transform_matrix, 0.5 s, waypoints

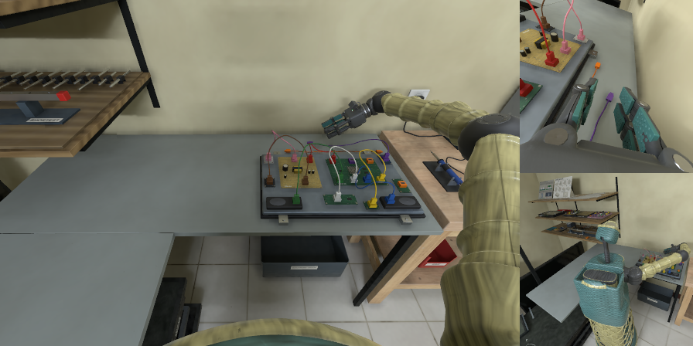R 919 -504 951, 16 82 -54, 98 -20 -1, 40. Base. Head -12 42. Camera 132 -21 1488, 72 -16 -67, -22 -98 0
matrix: 0.115 0.980 0.160 0.919 0.531 -0.196 0.825 -0.504 0.840 -0.010 -0.543 0.951; gripper: 0.040
base: 0.000 0.000 0.000
head: -0.217 0.739

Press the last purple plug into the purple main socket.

matrix: 0.184 0.909 0.375 0.944 0.381 -0.417 0.825 -0.470 0.906 -0.009 -0.423 0.906
base: 0.000 0.000 -0.001
